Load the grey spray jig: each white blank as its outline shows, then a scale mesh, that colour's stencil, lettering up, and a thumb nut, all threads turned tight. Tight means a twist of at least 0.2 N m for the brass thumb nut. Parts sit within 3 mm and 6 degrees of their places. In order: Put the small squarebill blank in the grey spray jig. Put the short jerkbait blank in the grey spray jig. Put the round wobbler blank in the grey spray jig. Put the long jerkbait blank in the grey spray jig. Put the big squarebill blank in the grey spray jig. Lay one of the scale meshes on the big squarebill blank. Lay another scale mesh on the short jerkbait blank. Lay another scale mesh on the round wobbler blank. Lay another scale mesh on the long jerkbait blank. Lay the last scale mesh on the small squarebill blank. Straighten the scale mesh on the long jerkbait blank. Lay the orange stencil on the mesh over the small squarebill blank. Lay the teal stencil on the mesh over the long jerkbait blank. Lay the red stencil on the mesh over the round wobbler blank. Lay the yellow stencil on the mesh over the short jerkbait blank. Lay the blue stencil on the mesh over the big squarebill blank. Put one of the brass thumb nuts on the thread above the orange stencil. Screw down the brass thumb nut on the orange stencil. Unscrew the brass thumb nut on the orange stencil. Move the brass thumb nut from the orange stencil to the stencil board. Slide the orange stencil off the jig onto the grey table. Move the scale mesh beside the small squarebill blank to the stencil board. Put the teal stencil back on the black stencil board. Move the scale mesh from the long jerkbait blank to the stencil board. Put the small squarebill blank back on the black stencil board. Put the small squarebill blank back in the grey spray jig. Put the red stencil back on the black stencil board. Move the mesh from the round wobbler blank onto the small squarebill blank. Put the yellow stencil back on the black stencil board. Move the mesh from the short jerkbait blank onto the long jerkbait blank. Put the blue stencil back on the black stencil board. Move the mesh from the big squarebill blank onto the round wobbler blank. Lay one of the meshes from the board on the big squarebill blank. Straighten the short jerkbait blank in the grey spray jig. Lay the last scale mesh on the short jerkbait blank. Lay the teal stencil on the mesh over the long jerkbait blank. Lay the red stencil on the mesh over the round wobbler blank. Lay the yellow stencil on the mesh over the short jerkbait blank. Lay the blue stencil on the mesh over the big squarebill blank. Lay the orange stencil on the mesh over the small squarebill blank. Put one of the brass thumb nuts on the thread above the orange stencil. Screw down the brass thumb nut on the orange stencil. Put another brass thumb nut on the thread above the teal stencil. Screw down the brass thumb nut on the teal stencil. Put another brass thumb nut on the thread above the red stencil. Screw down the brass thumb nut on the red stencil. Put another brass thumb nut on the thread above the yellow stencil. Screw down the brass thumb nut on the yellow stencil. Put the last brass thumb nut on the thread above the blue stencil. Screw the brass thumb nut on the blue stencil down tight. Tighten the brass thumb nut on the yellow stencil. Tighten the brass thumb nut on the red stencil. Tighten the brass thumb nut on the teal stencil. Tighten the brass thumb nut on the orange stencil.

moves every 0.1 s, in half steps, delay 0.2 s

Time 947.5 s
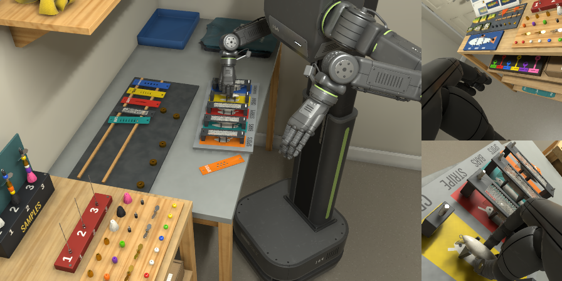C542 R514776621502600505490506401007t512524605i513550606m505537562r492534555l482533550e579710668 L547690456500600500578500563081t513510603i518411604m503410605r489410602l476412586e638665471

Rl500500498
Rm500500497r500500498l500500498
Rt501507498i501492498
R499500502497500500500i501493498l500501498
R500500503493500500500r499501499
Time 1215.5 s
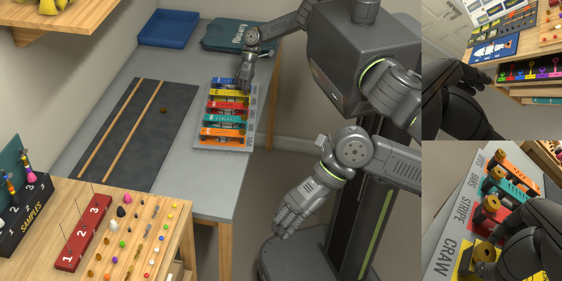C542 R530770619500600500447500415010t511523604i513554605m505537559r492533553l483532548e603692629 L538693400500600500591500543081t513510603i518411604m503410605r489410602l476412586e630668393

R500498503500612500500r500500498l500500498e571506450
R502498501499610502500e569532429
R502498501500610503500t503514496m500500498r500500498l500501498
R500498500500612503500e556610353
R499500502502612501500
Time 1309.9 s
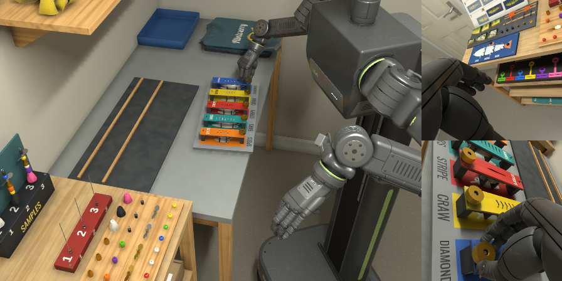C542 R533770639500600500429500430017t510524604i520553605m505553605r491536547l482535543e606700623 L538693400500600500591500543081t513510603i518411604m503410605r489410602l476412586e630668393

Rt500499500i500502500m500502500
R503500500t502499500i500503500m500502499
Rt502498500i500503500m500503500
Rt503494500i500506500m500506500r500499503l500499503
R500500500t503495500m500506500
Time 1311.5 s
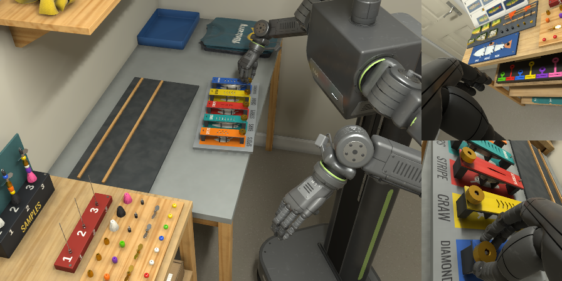C542 R533770639500600499428500431020t512522605i520554606m505555605r491534555l482533550e606700623 L538693400500600500591500543081t513510603i518411604m503410605r489410602l476412586e630668393

Rt503525490i498489496m499490496r500500498l501500498
Rt503526490i498486496m500488496r500500498l501501498
Rt502525490r500500498
Rr500500498l500500498
Rt500519494i499491497m500493497r500500498l500500498
Rt500521493i498490497m500492497r500500498
Rt499519493i498492497m500493497r500500498l500501498
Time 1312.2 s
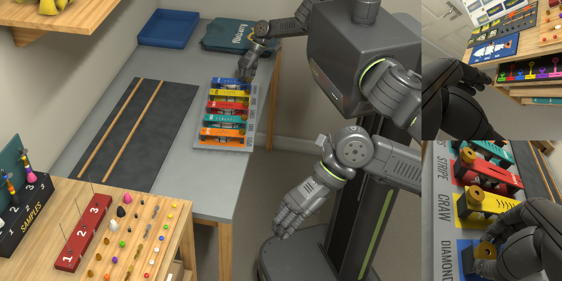C542 R533771639500600499428500431017t514524604i520553605m505554605r491534551l482534545e606700622 L538693400500600500591500543081t513510603i518411604m503410605r489410602l476412586e630668393

Rt500521492i498491497m500492497r500501498
Rt500524491i499489496m500491496r500501498l500501498
R498500499502504501500t500526489i499488495m499490495e505508494
R498500499502512501500r500501499e510520480
R500498500500524500500i498488496r500501499
R497498500500534500500m500490496e520526465
R497498500500540500500e522532459
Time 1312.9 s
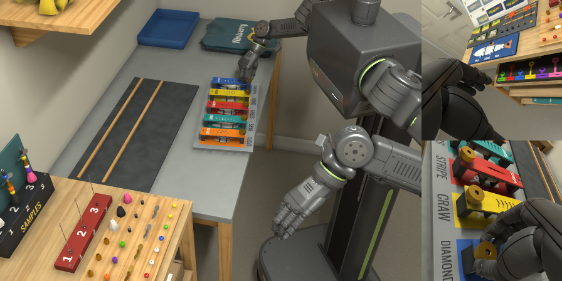C542 R533771639500600500425500434017t513524604i521553605m504554604r492535548l482535543e608702620 L538693400500600500591500543081t513510603i518411604m503410605r489410602l476412586e630668393

R497498500500542500500
R497500500500540500500e520524463
R496500502500536500500
R498500503500528500500t506525490i497490496m499487495
hold
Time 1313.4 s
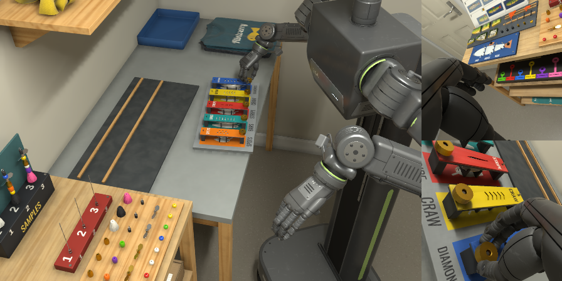C542 R533771639500600500410500457016t508525604i521552605m505555605r492536547l482535543e612707612 L538693400500600500591500543081t513510603i518411604m503410605r489410602l476412586e630668392

Rt509525490
hold
hold
R498498503500504500500
R498498503500508500500t510525490m500487494
R498500503500512500500
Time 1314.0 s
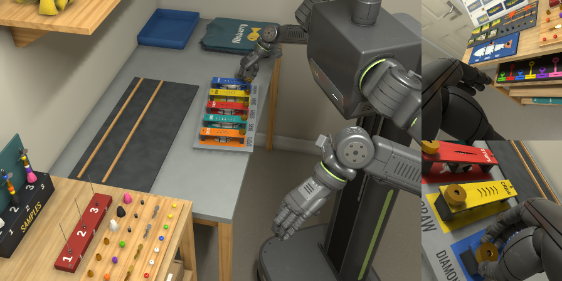C542 R533771639500600500406500466016t508525604i520552605m504555605r492536547l482535543e613708611 L538693400500600500591500543081t513510603i518411604m503410605r489410602l476412586e630668393

R498500503502512501500
R498500503502510501500
hold
hold
hold
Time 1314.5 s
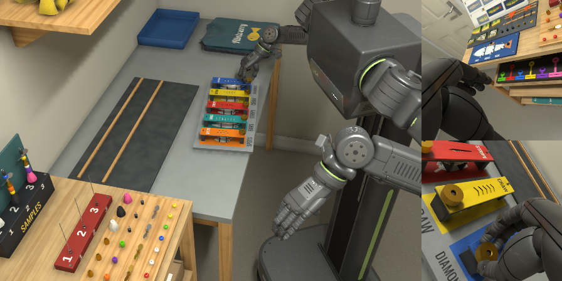C542 R533771639500600500404500472016t509525604i520552605m504555604r492536547l482535543e615708609 L538693400500600500591500543081t513510603i518411604m503410605r489410602l476412586e630668393

R498498503500504500500t510526490i498489496
R498498503500508500500
R498500503500512500500
R498500503500512500500
R496500502500510500500
Rt511525490i496488496
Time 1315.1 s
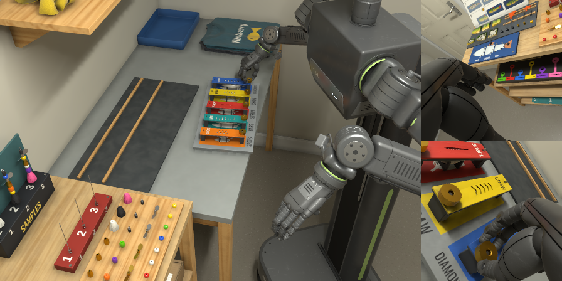C542 R533771639500600500403500476016t510525604i521552605m504555604r492536547l482535543e615709609 L538693400500600500591500543081t513510603i518411604m503410605r489410602l476412586e630668393

hold
hold
hold
R498500503500504500500
R498500503500508500500
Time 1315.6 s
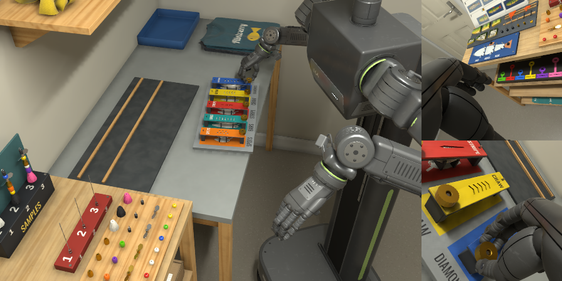C542 R533771639500600500402500479016t511525604i521552605m504554604r492536547l482535543e615709608 L538693400500600500591500543081t513510603i518411604m503410605r489410602l476412586e630668393

R498500503500512500500
R498500503500512500500
R498500503500510500500
hold
hold
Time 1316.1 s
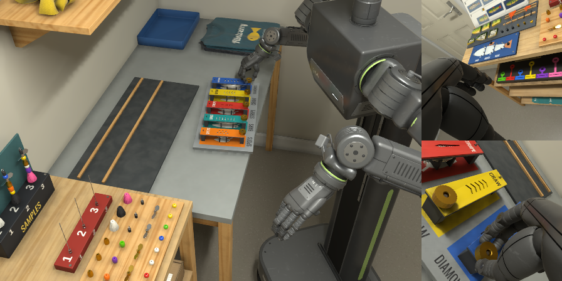C542 R533771639500600500401500484016t512525604i521552605m504555604r492536547l482535543e616709607 L538693400500600500591500543081t513510603i518411604m503410605r489410602l476412586e630668393

hold
R498500503500506500500
R498500503500510500500
R498500503500512500500
R498500503500512500500
hold
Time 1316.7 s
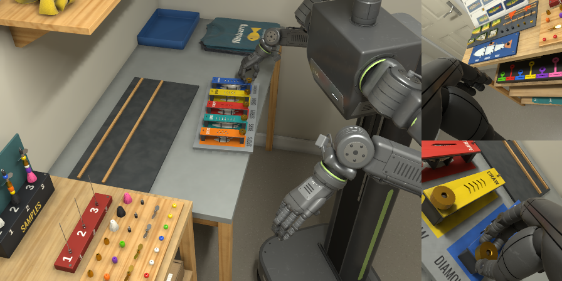C542 R533771639500600500401500488016t511525604i521552605m504555604r492536547l482535543e617709606 L538693400500600500591500543081t513510603i518411604m503410605r489410602l476412586e630668393

R498500503500506500500
hold
hold
hold
R499500502500500500500
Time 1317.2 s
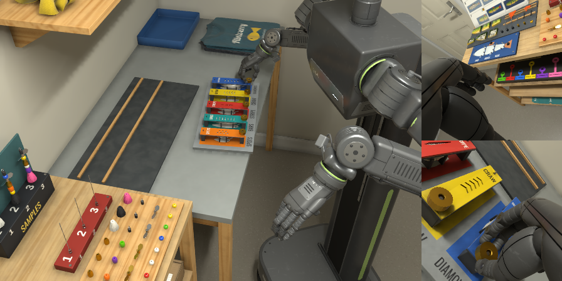C542 R533771639500600500400500492016t511525604i521552605m504555604r492536547l482535543e617710606 L538693400500600500591500543081t513510603i518411604m503410605r489410602l476412586e630668393

hold
hold
hold
R499500502500500500500
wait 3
R499500502500504500500t507519494i498491497m501491497
R498500503498504499500t502506499i499497499m500497499
Rt500499500i500501500m500501500
R499500504t500499500i500502500
R499500504500502500500t501499500i500502500m500502500
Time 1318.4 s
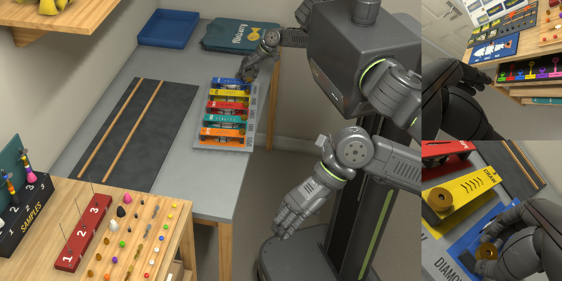C542 R533770639500600499400500492018t511524604i521552605m504555605r492536547l482535543e617710606 L538693400500600500591500543081t513510603i518411604m503410605r489410602l476412586e630668393

Rt501499500i499502500m500503500
Rt501494500i499506500m500507500r500500501l500500501
Rt501490499i499511499m500509500r500500503l500499503
Rt501492500i500508500m501506501r500499503
Rt501497500i500504500m501502500r500498505l501498504
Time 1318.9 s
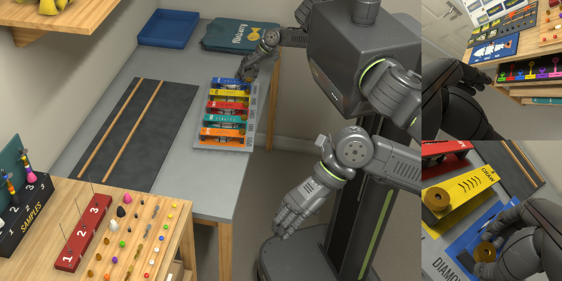C542 R533770639501600499400500493028t512519605i520558605m504561605r492536548l481535543e617710606 L538693400500600500591500543081t513510603i518411604m503410605r489410602l476412586e630668393

Rm501500500r500499503l500500503
Rr500500503
R500502500r500500502l500500501
Rl500500501
Rr500500502
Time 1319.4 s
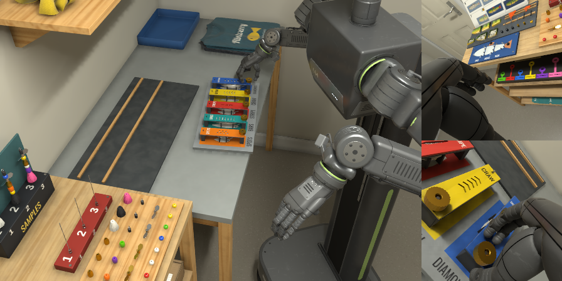C542 R533770639501600499400500493038t513514604i520565605m505565605r492534553l481534548e617710606 L538693400500600500591500543081t513510603i518411604m503410605r489410602l476412586e630668393

Rl500500501
Rr500500501l501499502
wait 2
R500488500
R500478500
R500474497500494500500e503494502
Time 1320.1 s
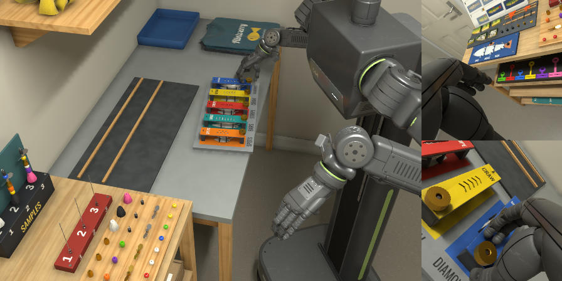C542 R533770639501600499400500493038t513514604i520565605m505565605r492534555l482533550e617710606 L538693400500600500591500543081t513510603i518411604m503410605r489410602l476412586e630668393

R498476493500484500500e497502500
R497482483500468500500e490506503
R495488474500454500500e488502513
R494494468499440502500
R492496467499432502500
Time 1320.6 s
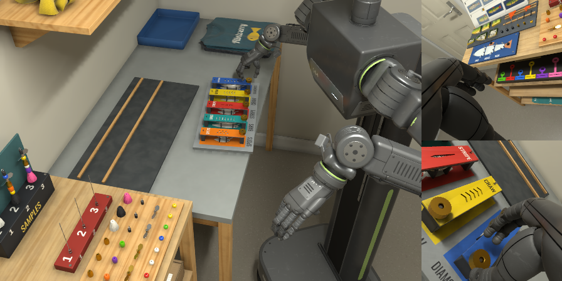C542 R533766637501600500403501478038t513514604i520565605m505565605r492534555l482533550e616709607 L538693400500600500591500543081t513510603i518411604m503410605r489410602l476412586e630668393

R495498466499428502500
R495498466500426500500e469476549
R496500468500424500500e463474550
R495500469500424500500e459468556
R495500469500424500500e455458561
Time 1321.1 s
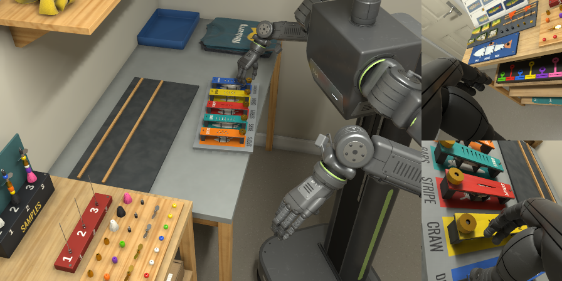C542 R531765629500600500427500431038t513514604i520565605m505565605r492534555l482533550e610706616 L538693400500600500591500542081t513510603i518411604m503410605r489410602l476412586e630668393

R495500466500426500500e452454562
R495500466498432499500e451458553
R495500466497440500500e450458548
R496502472497454500500e460468535
R497504480500470500500
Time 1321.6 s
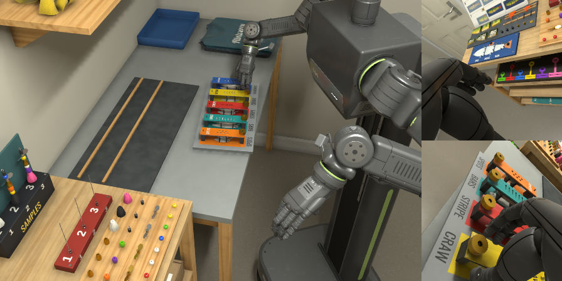C542 R530765622500600500472500404038t513514604i520565605m505565605r492534555l482533550e600697627 L538693400500600500591500543081t513510603i518411604m503410605r489410602l476412586e630668393

R498504489500484500500
R501502496
hold
hold
hold
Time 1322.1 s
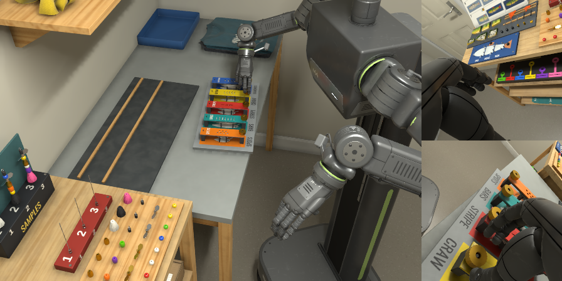C542 R530766620500600500486500401038t513514604i520565605m505565605r492534555l482533550e597695630 L538693400500600500591500543081t513510603i518411604m503410605r489410602l476412586e630668393

R500504500
R501510498
R501516498
R503518500
R503518500
R502516501
R500510500
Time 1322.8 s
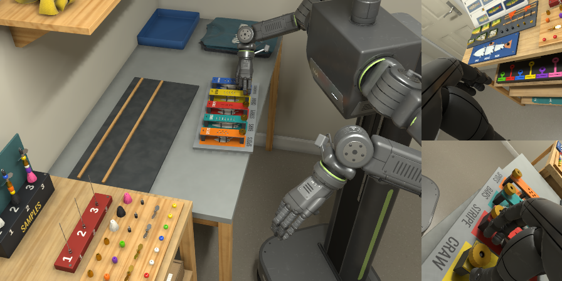C542 R530769619500600500486500401038t513514604i520565605m505565605r492534555l482533550e596696629 L538693400500600500591500543081t513510603i518411604m503410605r489410602l476412586e630668393

hold
hold
Rt500503500i500497500m500498500
Rt500508500i500492500m500492500
Rt500512500i500488500m500489500
Rt500511500i500488500m500488500
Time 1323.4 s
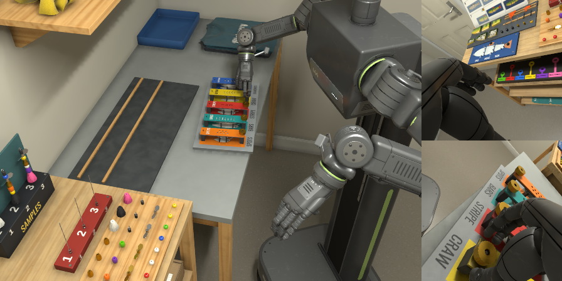C542 R530771619500600500486500401036t513515604i520563605m505564605r492534555l482533550e596697629 L538693400500600500591500543081t513510603i518411604m503410605r489410602l476412586e630668393

Rt500502500i499499500m500499500
Rt501510496i499497498m500498498r500500499l500500498
Rt502520492i498493496m499494496r500500497
Rt503525490i498489496m499490495l501500498
Rl501500498
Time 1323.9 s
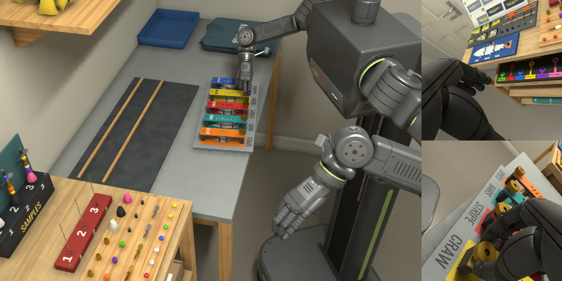C542 R530771619500600500486500401020t513523604i520555605m505555605r492534555l482533549e596697629 L538693400500600500591500543081t513510603i518411604m503410605r489410602l476412586e630668393

Rt503524491i498487496m500489496r500500498
Rt504524491r500500498l500500498
Rr500500498l500500498
Rt504521492i499489497m500492497r500500498
Rt503517495i499492498m500494498r500500498l500500498
Rr500500498
Rr500501498l500501498
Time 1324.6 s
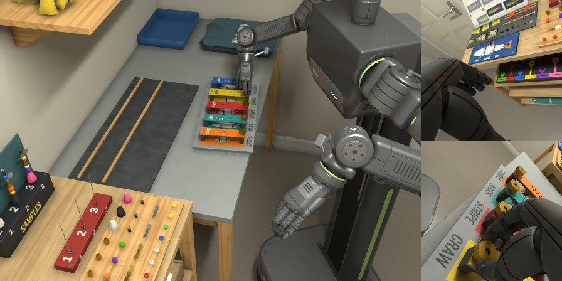C542 R530771620500600500486500401018t512524604i520554605m505554604r492534550l482533545e596697629 L538693400500600500591500543081t513510603i518411604m503410605r489410602l476412586e630668393

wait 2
R501500498500508500500
R501500498500516500500t504518494r499501499l500501499
R501500498500524500500
R501500498500530500500t504519493i499491497m500493497
R500500500500534500500t504522492i499490497m500491496r500501499
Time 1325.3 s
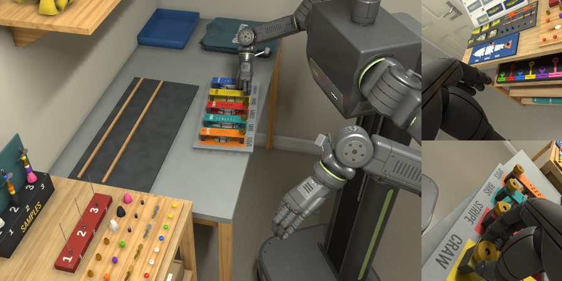C542 R530771619500600500481500402018t511524604i520554605m505554605r492535548l482534543e598697628 L538693400500600500591500543081t513510603i518411604m503410605r489410602l476412586e630668393

R500500500500536500500t505524491i499489497m499490496
R498498499500538500500t505525490i498489496m499489495e532514476
R498500499500536500500m499488495e534524468
R498500499500532500500
R497500500500526500500
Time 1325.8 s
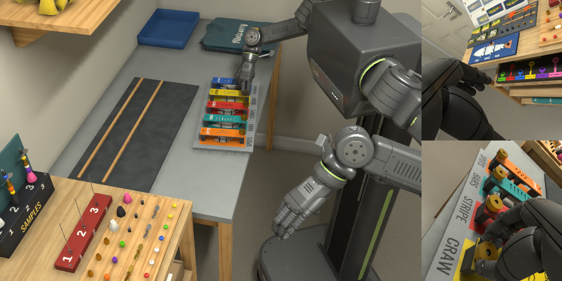C542 R531771619500600500457500410017t512524604i520553605m505555605r491536547l482535542e604700624 L538693400500600500591500543081t513510603i518411604m503410605r489410602l476412586e630668393

R497500500500518500500
hold
hold
hold
R497498500500508500500e507508490
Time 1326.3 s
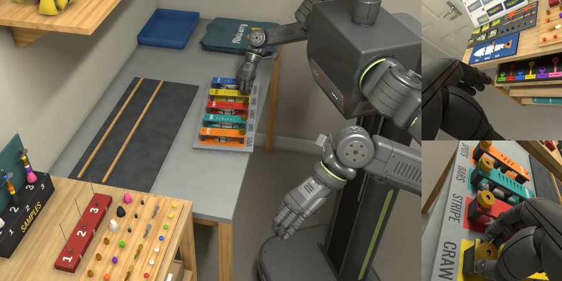C542 R531771619500600499444500417017t512525604i520552604m505555605r492536547l482535542e607701621 L538693400500600500591500542081t513510603i518411604m503410605r489410602l476412586e630668393

R497498500500514500500e513516479
R497500500500524500500e519526467
R497500500502530501500
R497500500502534501500
R497500500500536500500e523522462
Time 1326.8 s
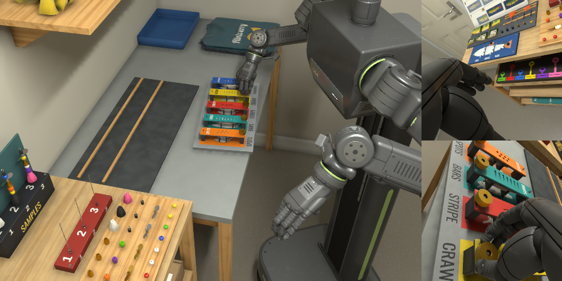C542 R531771619500600499436500423017t512525604i520552604m505555605r492536547l482535542e610705617 L538693400500600500591500543081t513510603i518411604m503410605r489410602l476412586e630668393

R497500500500532500500e518526459
R498500503500526500500
R498498503500516500500e509518474
hold
R498500503500504500500
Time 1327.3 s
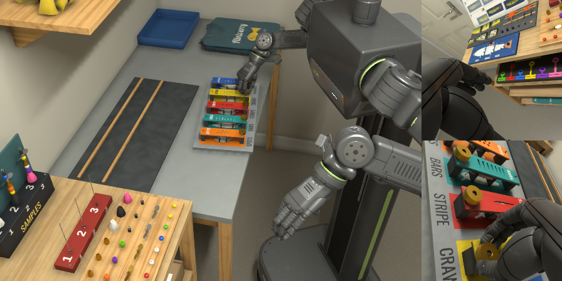C542 R531771619500600500421500439017t511525604i520552604m505555605r492536547l482535542e614709610 L538693400500600500591500543081t513510603i518411604m503410605r489410602l476412586e630668393

hold
hold
R496500502500506500500
R496500502500512500500t508524490i499491497m499487494
R498500503500520500500
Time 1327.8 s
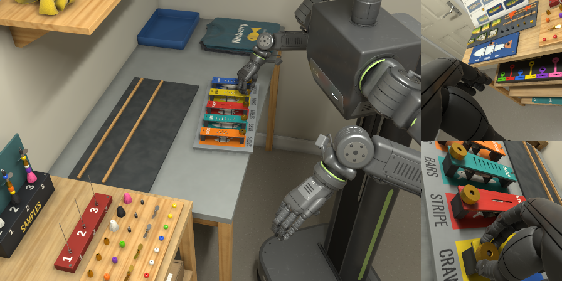C542 R531771619500600499419500441016t511525604i520552604m505555605r492536547l482535542e614710609 L538693400500600500591500543081t513510603i518411604m503410605r489410602l476412586e630668393

R498500503500524500500
R498500503500524500500
R498500503502522501500
hold
R496500502500508500500
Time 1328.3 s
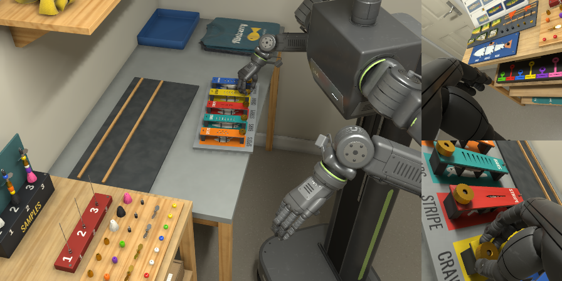C542 R531771619500600499411500454016t512525604i521552604m505556605r492536547l482535542e616711605 L538693400500600500591500543081t513510603i518411604m503410605r489410602l476412586e630668393

R497500500
hold
hold
R497500500500506500500
R497500500500514500500
R497500500500522500500
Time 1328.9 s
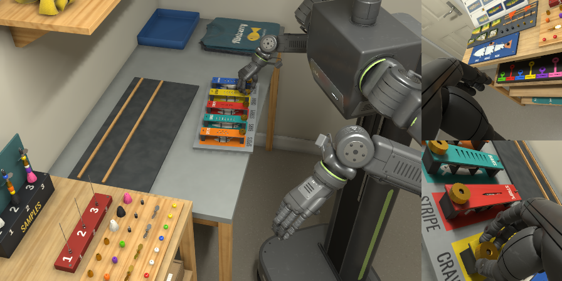C542 R531771619500600499410500457016t512525604i521552604m504555604r492536547l482535542e617711604 L538693400500600500591500542081t513510603i518411604m503410605r489410602l476412586e630668393

R497498500500526500500
R497500500500526500500
R497500500500522500500
R497500500500514500500
R496500502500508500500t510524490i496491496m500487494
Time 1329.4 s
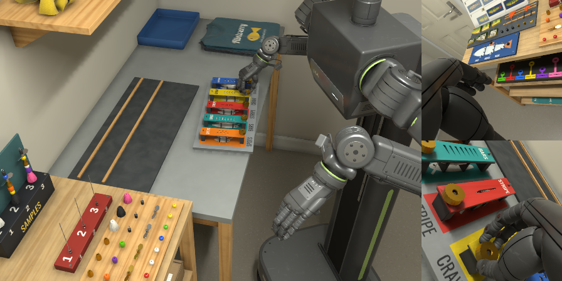C542 R531771619500600499404500472016t510525603i522552604m504555604r492536547l482535542e619713600 L538693400500600500591500543081t513510603i518411604m503410605r489410602l476412586e630668393

hold
hold
hold
R498500503500508500500
R498500503500514500500
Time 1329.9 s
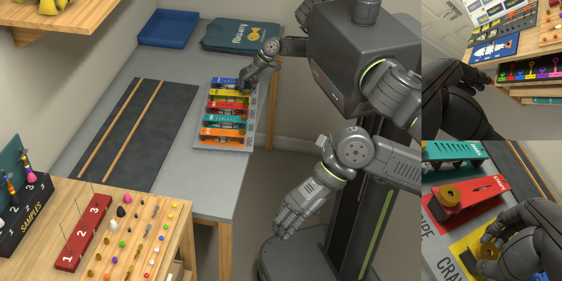C542 R531771619500600499403500476016t511525604i520553604m504555604r492536547l482535542e619713599 L538693400500600500591500543081t513510603i518411604m503410605r489410602l476412586e630668393

R499500502501520498500
R499500502501520498500
R498500503500514500500
R498500503500508500500
hold
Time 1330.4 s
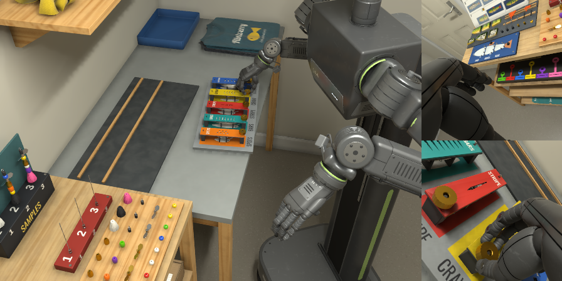C542 R531771619500600500401500487016t511525604i520553604m504555604r492536547l482535542e620714595 L538693400500600500591500543081t513510603i518411604m503410605r489410602l476412586e630668393

hold
hold
R498500503500506500500
R498500503500510500500
R498500503500512500500
R498500503500512500500
